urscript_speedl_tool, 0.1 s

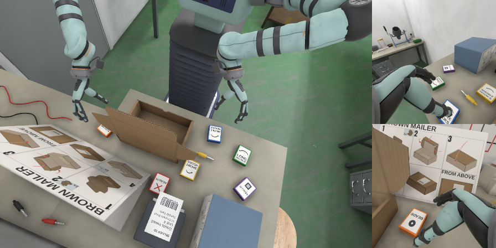R -261 624 332, 47 81 -35, -60 1 -80, 81, tips 13 -8 104, 18 86 105, 3 86 105. L 191 551 303, -33 82 -46, -84 -3 55, 67, tips 13 0 105, 18 -79 106, 3 -79 105. Base. Camera 1552, 9 90 42, 100 -10 0

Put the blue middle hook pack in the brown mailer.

speedl(in_tool([-0.001, 0.007, 0.004, 0.00, 0.00, 0.00]), a=5) # right
rq_move(0) # right
set_thumb([0.000, 0.000, 0.000]) # right
set_index([0.000, 0.000, 0.000]) # right
set_middle([0.000, 0.000, 0.000]) # right
speedl(in_tool([-0.140, 0.028, 0.139, 0.56, -0.07, -0.79]), a=5) # left
rq_move(43) # left
set_thumb([0.000, 0.000, 0.000]) # left
set_index([0.000, 0.000, 0.000]) # left
set_middle([0.000, 0.000, 0.000]) # left
set_base([0.000, 0.000, 0.00])
